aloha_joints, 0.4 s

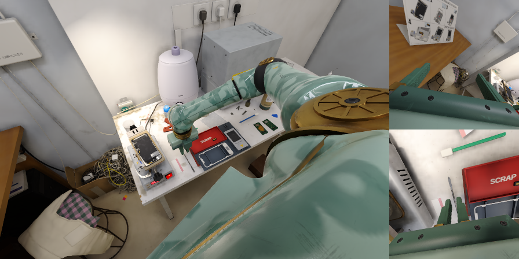R joints 64 54 -97 99 86 -74 -90, 397 -297 42, -1 0 -100, -30 -95 0, 13. L joints -7 116 -82 135 -59 -86 28, 239 457 247, 91 -6 -41, 10 -93 36, 110. Torso joints 376. Base. Head -46 51. Camera 105 -55 656, 43 -45 -78, -72 -69 0
[-0.128, 2.023, -1.436, 2.350, -1.029, -1.504, 0.487, 1.00, 1.115, 0.948, -1.688, 1.730, 1.495, -1.289, -1.572, 0.12, 0.376, 0.000, 0.000, 0.000, -0.807, 0.896]

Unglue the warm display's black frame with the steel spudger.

[-0.128, 2.022, -1.437, 2.349, -1.030, -1.505, 0.487, 1.00, 1.079, 0.921, -1.690, 1.680, 1.456, -1.243, -1.591, 0.12, 0.376, 0.000, 0.000, 0.000, -0.806, 0.896]
